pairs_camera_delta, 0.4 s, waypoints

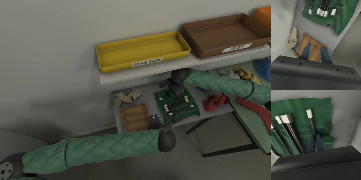R 233 29 834, 2 52 85, -39 -78 49, 6. L 96 166 688, -6 -11 99, 39 91 12, 34. Base. Camera 748, -3 -52 -85

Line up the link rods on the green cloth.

R: position x=+0 y=-6 z=-12 rotation rx=+0.0 ry=-0.1 rz=-0.1 grip=-2 | L: position x=+0 y=+0 z=+0 | base forward=+0 left=+0 turn_left=+0.0
